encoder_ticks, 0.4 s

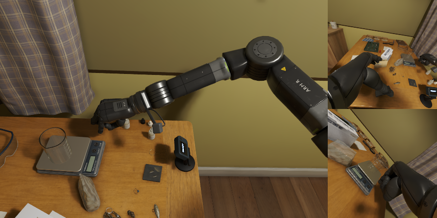R joints -54 117 45 83 62 -5 33, 682 -427 87, 49 -3 -87, 84 29 46, 0, tips 21 44 80, 18 47 124, 6 44 75, -10 40 66, -22 38 60. L joints 103 18 -73 136 41 -102 140, 418 -66 229, 31 -66 -68, -94 -33 -11, 96, tips 15 12 123, 21 -106 124, 4 -106 125, -13 -107 122, -28 -104 102. Torso joints 157. Camera 527 24 670, -6 -68 -73, -100 2 6
1434,3376,2559,2995,2750,1995,2427,0,21,44,80,18,47,124,6,44,75,-10,40,66,-22,38,60,3220,2252,1220,3599,2515,884,3636,96,15,12,123,21,-106,124,4,-106,125,-13,-107,122,-28,-104,102,157

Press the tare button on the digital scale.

1382,3421,2540,2929,2735,2075,2394,0,21,44,80,17,48,125,6,44,76,-10,40,66,-22,38,59,3220,2252,1220,3599,2516,884,3636,96,15,12,123,21,-106,124,4,-106,125,-13,-107,122,-28,-104,102,157
